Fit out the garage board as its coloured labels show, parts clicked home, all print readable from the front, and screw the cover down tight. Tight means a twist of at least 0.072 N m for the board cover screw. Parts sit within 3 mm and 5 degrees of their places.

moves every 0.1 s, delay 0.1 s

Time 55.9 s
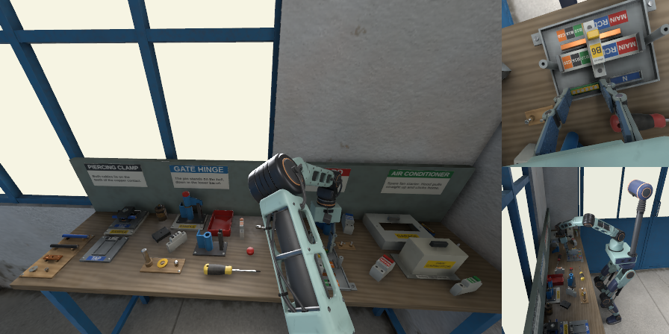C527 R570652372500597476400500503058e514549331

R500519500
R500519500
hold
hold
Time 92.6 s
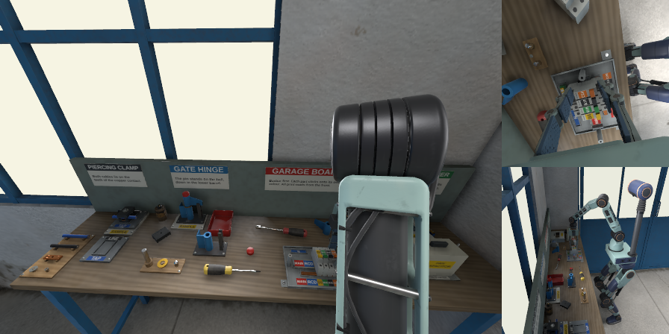C528 R575639356499600500496500400053e535515296

R500449500
R500447500
R500450500
R500457500
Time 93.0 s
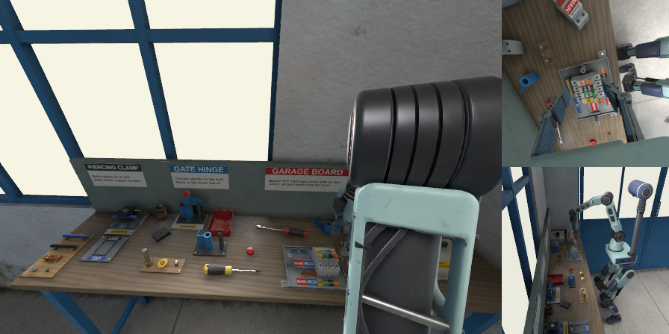C527 R575616356499600501496501400069e535510284

R500474501
hold
R500501500
hold
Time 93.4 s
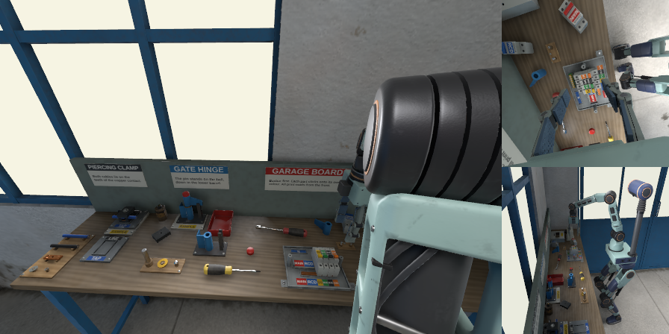C527 R575607356499600500496500400069e535510282

hold
B500499500
B500495500
B500491500
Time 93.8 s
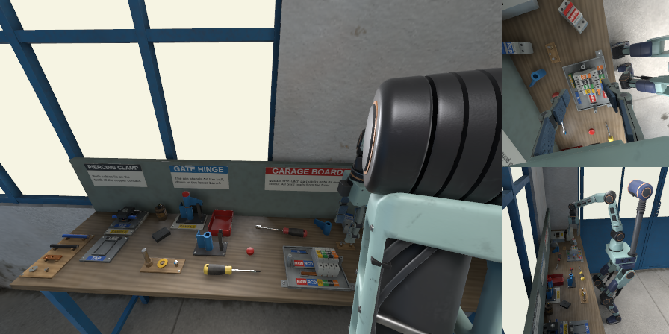C527 R575607356499600500496500400069e535510282

B499488500
B499485500
B499482500
B499479500
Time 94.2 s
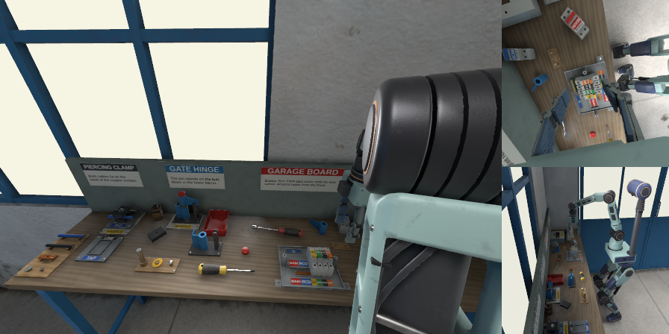C527 R575607356499600500496500400069e535510282

B499476500
B499473500
B498471500
B498469500
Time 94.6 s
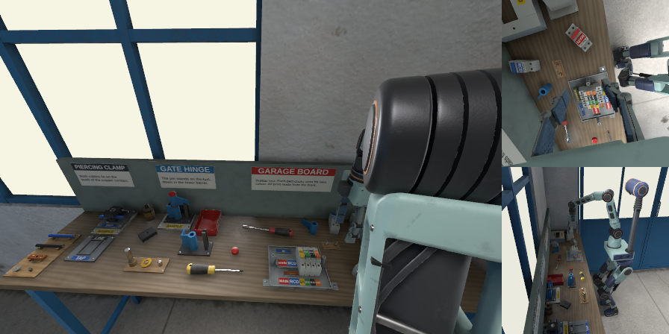C528 R575607356499600500496500400069e535510282

B498467499
B498465499
B498464500
B498462500
